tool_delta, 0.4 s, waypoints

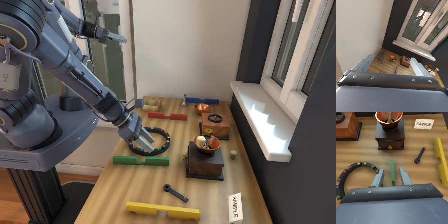R -52 435 572, 66 75 -1, -1 0 -100, 43. L -221 152 1058, 97 24 4, 10 -24 -97, 110. Base. Camera 529, 1 47 88, 100 -3 0

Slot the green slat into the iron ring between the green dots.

R482502546500500500491 L500500500500500500500 B500500500
